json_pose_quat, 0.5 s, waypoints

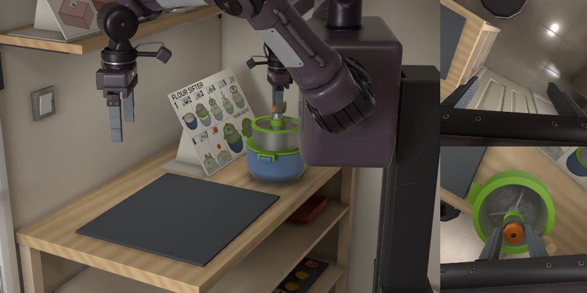R 181 -732 238, 0 0 -100, 23 -97 0, 37. L 492 144 465, 0 0 -100, 0 100 0, 110. Base. Camera 198 1490 927, 7 -93 -35, -100 -7 0
{"right": {"position": [0.181, -0.732, 0.238], "rotation": [0.000, -0.993, -0.115, 0.001], "gripper": 0.037}, "left": {"position": [0.492, 0.144, 0.465], "rotation": [0.001, 0.000, -1.000, -0.001], "gripper": 0.110}, "base": [0.000, 0.000, 0.000]}

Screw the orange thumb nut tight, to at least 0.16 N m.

{"right": {"position": [0.181, -0.733, 0.238], "rotation": [0.000, -0.999, 0.045, 0.002], "gripper": 0.027}}
